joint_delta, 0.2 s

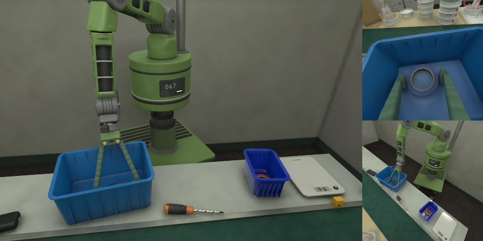R joints 49 68 105 133 31 10, 582 -402 781, 59 -10 -80, -17 -99 0, 125. Torso joints 105. Camera 1222 -483 1407, -78 40 -48, 46 89 1

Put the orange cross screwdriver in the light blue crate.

R500489506495497506500
